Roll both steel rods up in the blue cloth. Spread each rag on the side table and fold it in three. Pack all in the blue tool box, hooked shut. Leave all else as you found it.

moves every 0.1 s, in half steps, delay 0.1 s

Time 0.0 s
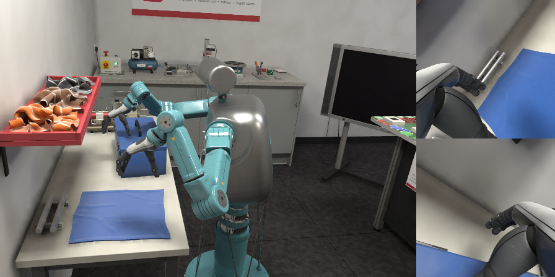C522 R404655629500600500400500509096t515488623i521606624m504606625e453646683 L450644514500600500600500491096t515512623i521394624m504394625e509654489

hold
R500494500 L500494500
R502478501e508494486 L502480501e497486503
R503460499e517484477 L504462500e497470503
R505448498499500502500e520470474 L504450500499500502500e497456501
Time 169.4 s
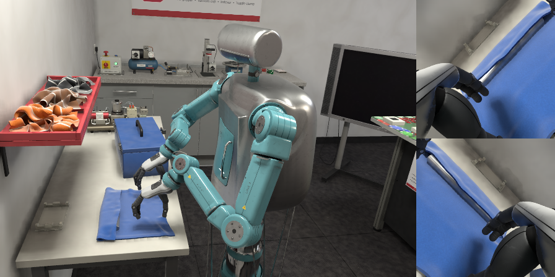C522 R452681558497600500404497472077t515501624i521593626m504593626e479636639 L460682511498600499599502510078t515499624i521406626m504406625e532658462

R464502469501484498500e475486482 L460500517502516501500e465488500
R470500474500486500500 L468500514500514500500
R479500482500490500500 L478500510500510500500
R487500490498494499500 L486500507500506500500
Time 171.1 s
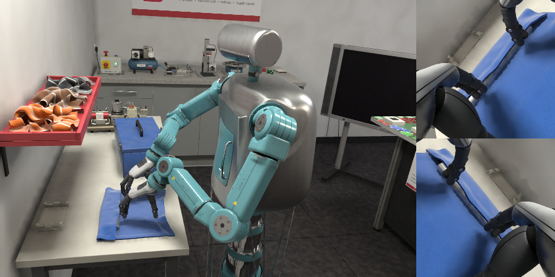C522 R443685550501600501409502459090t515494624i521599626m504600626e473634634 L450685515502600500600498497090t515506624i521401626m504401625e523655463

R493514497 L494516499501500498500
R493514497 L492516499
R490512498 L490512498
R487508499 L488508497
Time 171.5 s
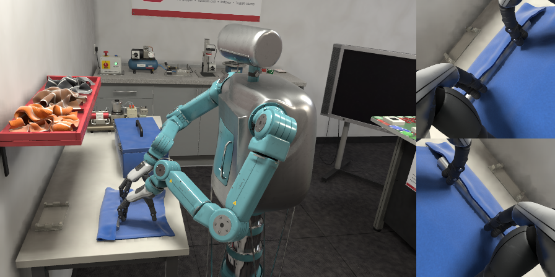C522 R442689550503600501409503459090t515494624i521599626m504600626e473635632 L449689515504600501600496497090t515506624i521401626m504401625e523655463

R486500496 L486500496
R486494498 L486494498
R486490498 L486492498
R486492498 L484492497m500497500
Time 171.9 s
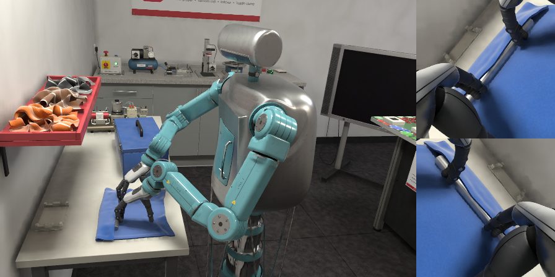C522 R439689549503600501409503460090t515494624i521599626m504600626e473635631 L446689514503600501600497497090t515506624i521401626m504403625e522655464

R485494495 L484492497
R485494495 L484492497m501496500
R484494497 L485496495
R484496497 L485498495
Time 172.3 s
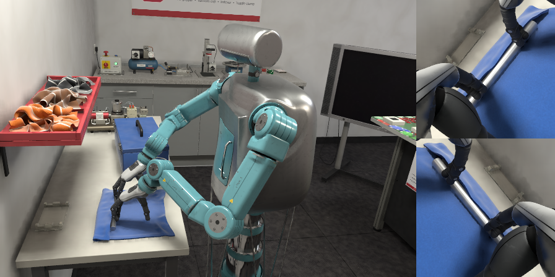C522 R436687549503600501409503460090t515494624i521599626m504599626e472634630 L443687514503600501600497497090t515506624i521401626m504402625e519654464

R482498496 L482498496m500496500
R480498496m500502499 L482498496
R484498497 L484498497
R489498500 L490498498m500495499
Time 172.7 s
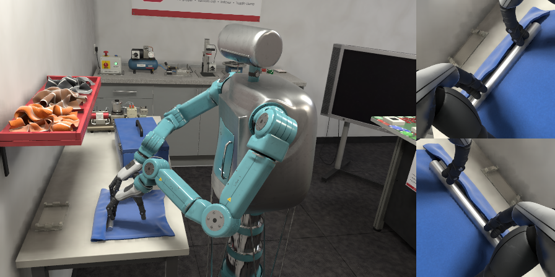C522 R433686548503600501409503460089t515494624i521599626m504598625e470633629 L440686513503600500600497497090t515506624i521401626m505402625e517653465

R496492500e493490501 L494494499
R498486499m501502500 L498488499
R498484499m500500501 L498484499m500501500
R500486500 L500486500m500503501
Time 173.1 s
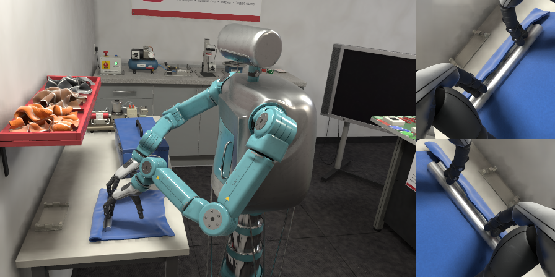C522 R431685548503600501409503460091t515494624i521599626m504600625e469632629 L438685513503600501600497497092t515506624i521401626m504397625e515652465

R500488500 L499490502
R500492500m500499500 L499492502
hold
hold
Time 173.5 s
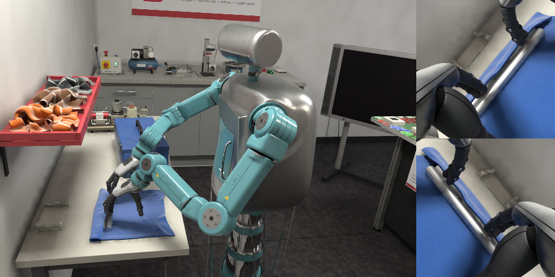C522 R431682548503600501409503460090t515494624i521599626m504600626e469631629 L438682513503600501600497497091t515506624i521401626m504400625e515652465

hold
hold
hold
hold
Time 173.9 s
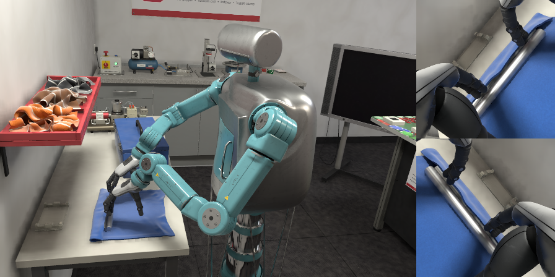C522 R431682548503600501409503460090t515494624i521599626m504599625e469631629 L438682513503600501600497497091t515506624i521401626m504400626e514651465

hold
hold
R494500504t500504500i500497500m500496500 L496500494500498500500t500496500i500503500m500503500
R488500508500502500500t500510500i500491500m500491500 L492500488t500490500i500509500m500509500
